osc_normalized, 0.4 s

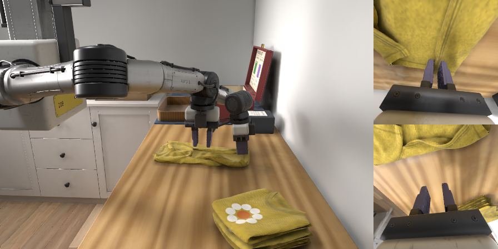R 560 -156 112, 0 0 -100, 99 -12 0, 29. L 700 -4 23, 11 -4 -99, 12 99 -3, 13. Base. Camera 575 -971 427, -7 95 -31, 100 7 -1

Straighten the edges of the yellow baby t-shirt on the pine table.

[0.000, 0.000, 0.000, 0.000, 0.000, 0.000, 0.38, -0.007, -0.052, 0.010, -0.193, 0.080, -0.012, 0.66, 0.000, 0.000, 0.000]
